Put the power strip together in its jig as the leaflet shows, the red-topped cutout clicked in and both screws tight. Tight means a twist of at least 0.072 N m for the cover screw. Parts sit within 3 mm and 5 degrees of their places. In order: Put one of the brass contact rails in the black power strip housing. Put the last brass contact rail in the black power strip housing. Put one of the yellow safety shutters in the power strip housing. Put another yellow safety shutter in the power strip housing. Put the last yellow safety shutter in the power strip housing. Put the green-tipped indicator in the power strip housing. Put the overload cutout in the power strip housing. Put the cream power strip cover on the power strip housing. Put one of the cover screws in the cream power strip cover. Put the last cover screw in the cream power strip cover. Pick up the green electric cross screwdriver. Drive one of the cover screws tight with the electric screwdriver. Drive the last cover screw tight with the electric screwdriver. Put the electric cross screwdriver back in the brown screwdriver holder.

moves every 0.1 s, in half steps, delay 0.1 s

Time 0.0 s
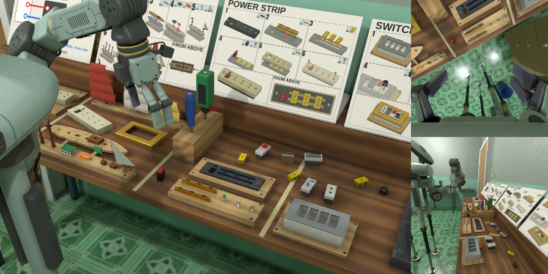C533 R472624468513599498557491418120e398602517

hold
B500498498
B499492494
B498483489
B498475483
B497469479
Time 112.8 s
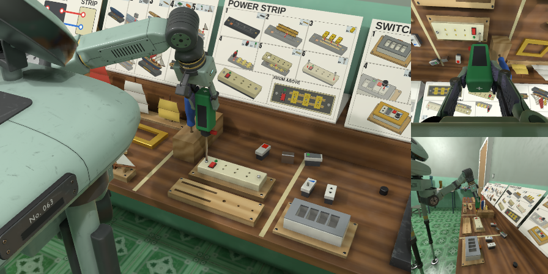C533 R502637509518591536409501542042e407611496

R500488500
R500474497
R506462495
R530456483
R558458471501502501500
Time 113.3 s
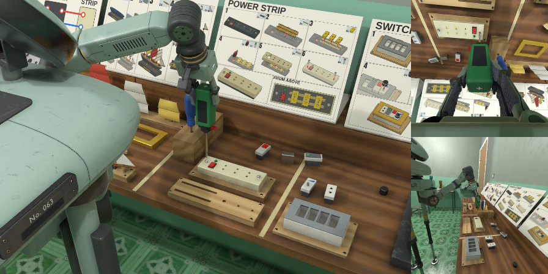C533 R503633508516592536409501540042e408609496

R579468459501504501500
R591480450501506499500
R595492446500506497500
R592502449499506499500e589482501
R578514457500506500500e586512513
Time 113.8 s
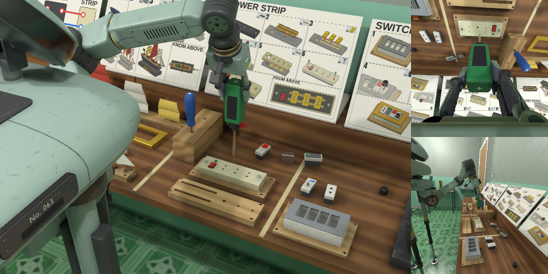C533 R523626497517592536410500543042e429598496

R556526469501504499500e566528518
R533530483
R512526492
R500514497
hold
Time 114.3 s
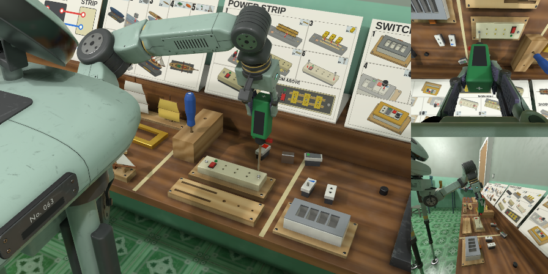C533 R537632490518592536411500546042e444601499

hold
R500498500
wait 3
R500506500
R500514500
R500516500
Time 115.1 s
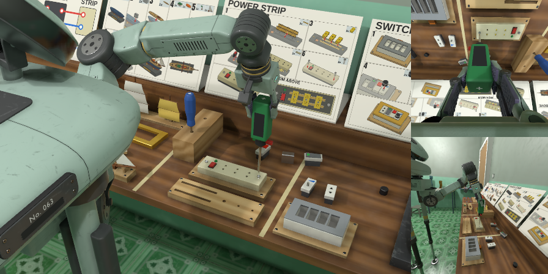C533 R537634490518592535411500546042e444602499

R499514499
R499512499
R500510500
R500510500
hold
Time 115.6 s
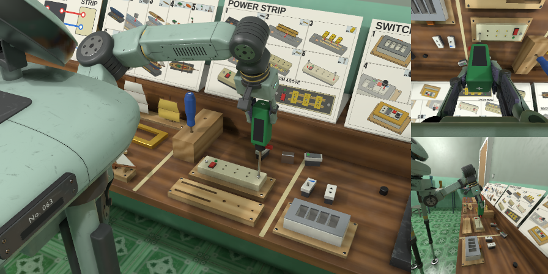C533 R537637490519591536411500546042e443603500

hold
hold
hold
hold
hold
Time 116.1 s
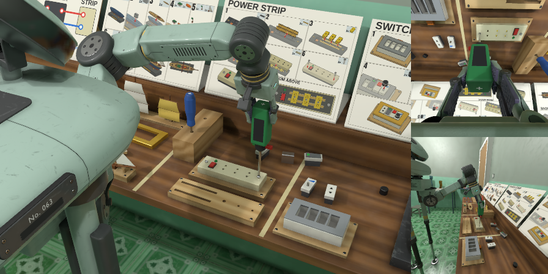C533 R537637490519591536411500546042e443603500

hold
hold
hold
hold
hold
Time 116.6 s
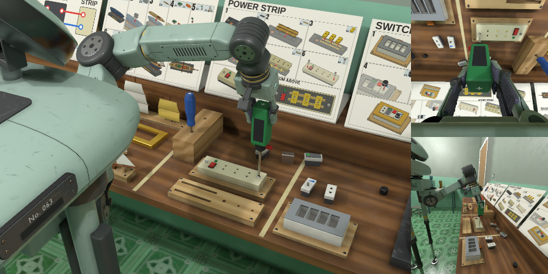C533 R537637490519591536411500546042e443603500

hold
hold
hold
hold
R500508500
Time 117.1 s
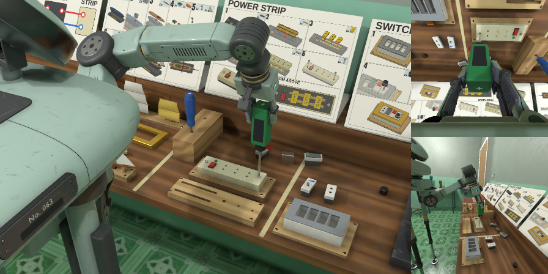C533 R537637490519591536411500546042e443603500

hold
hold
hold
hold
R500508500
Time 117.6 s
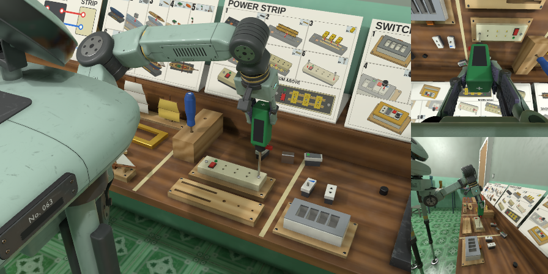C533 R537637490519591536411500546042e443603500

hold
hold
hold
hold
hold
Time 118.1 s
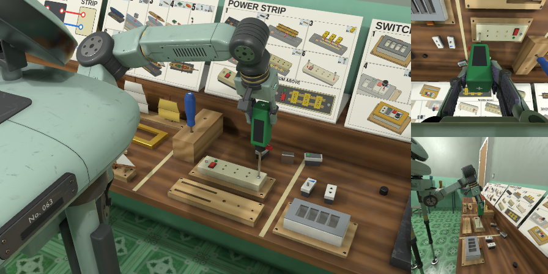C533 R537637490519591536411500546042e443603500

R500508500
hold
hold
hold
hold
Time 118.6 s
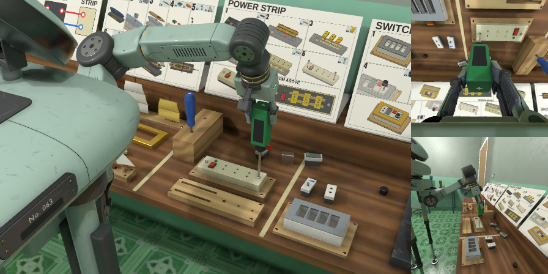C533 R537637490519591536411500546042e443603500

R500508500
hold
hold
hold
hold
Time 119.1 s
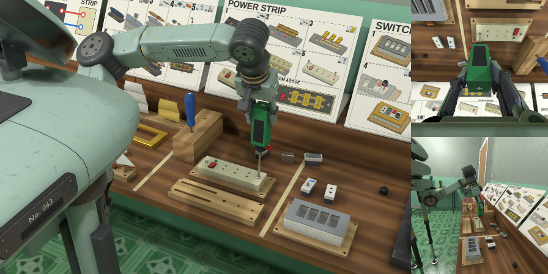C533 R537637490519591536411500546042e443603500

hold
R500508500
hold
hold
hold
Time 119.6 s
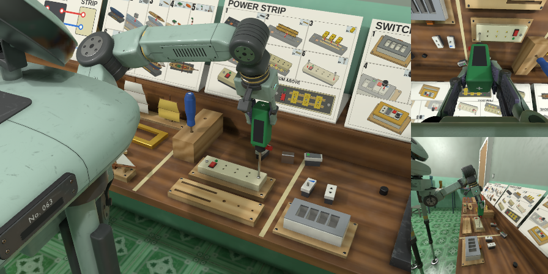C533 R536637490519591536411501545042e443603500

hold
hold
hold
hold
hold
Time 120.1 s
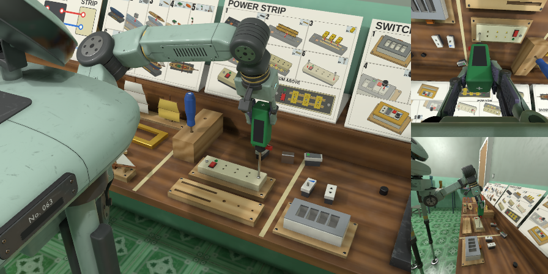C533 R536637490519591536410501544042e443603500

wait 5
R500506500
R500502500
R500502500499502501500
R500500500499500501500
R500500500499494501500
R501498499499490501500
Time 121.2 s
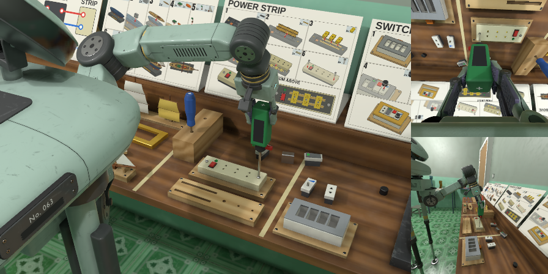C533 R537637490518591536410501544042e443603500

R501496499
R500490500
R497474500
R494462505
R484456526
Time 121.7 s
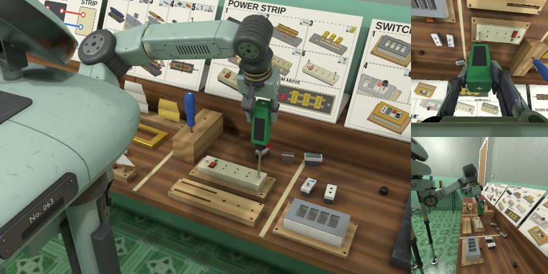C533 R537635490516592536408500540042e444601499

R471456551
R461456572500502500500
R455462583
R452472586503502500500
R451480588503502500500
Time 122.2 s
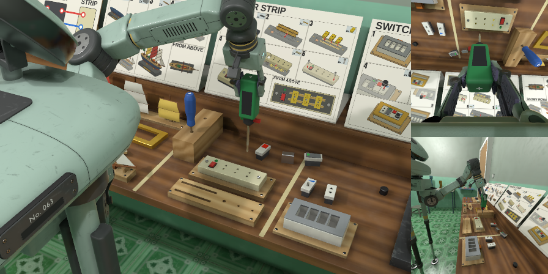C533 R528624505517592535409501541042e435601498

R449484592500502500500
R450488593500504500500
R449492592
R449494592503502500500e472524505
R449502592e474526505
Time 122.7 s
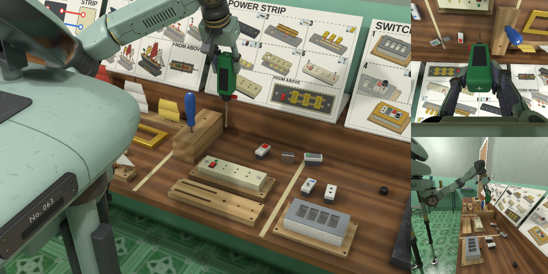C533 R515621529518592535410500544042e424605499

R451512588500502500500
R457516576
R464518564501502501500
R479518539503502500500
R491518517
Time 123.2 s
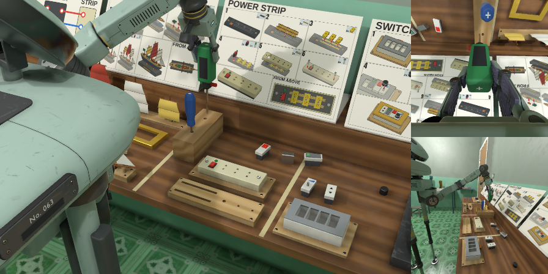C533 R502624552518592535411500546042e418612500

R498510504
hold
hold
hold
hold
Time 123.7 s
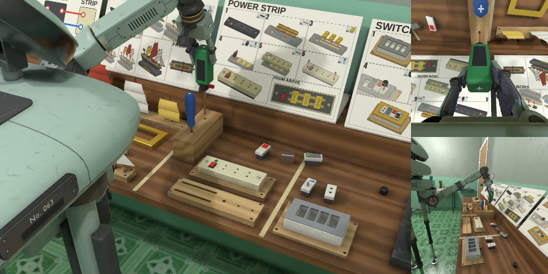C533 R501627554519592536411500546042e417613501

R499498499
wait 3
R501506499
R500516497
R499518499
R500516500
R500508500
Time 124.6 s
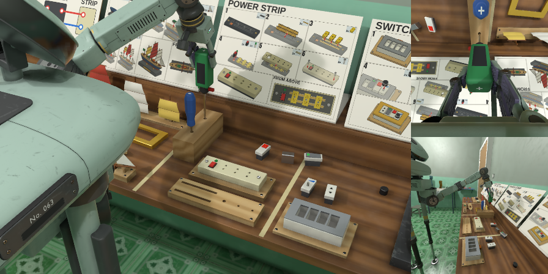C533 R501630554519592536411500546042e416615501

hold
hold
hold
R501510499
R501526499
R499540499
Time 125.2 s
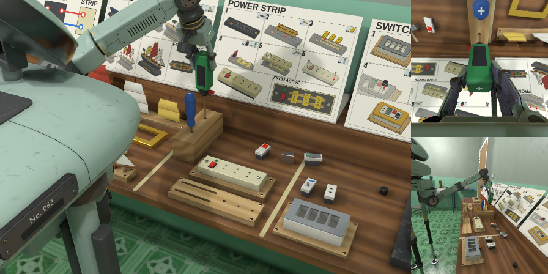C533 R501632554519592536411500546042e415616501

R497546500
R497544500
R500534500
R500524500
R500516500
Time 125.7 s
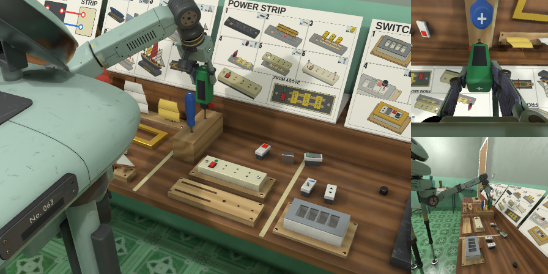C533 R501643554519592535411500546042e412622502

R499508499
R499502499
hold
hold
R500500500499500501520
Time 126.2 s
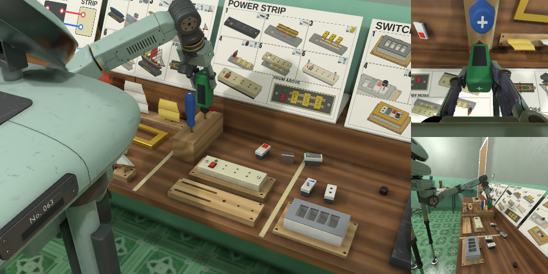C533 R501646554519591536411500546042e411624502

hold
hold
hold
hold
hold
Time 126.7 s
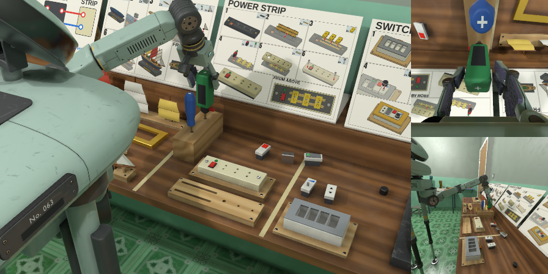C533 R501646554518592535411500546062e412623502

hold
hold
R497484494
R493466487
R488444478
R485434470e497472491
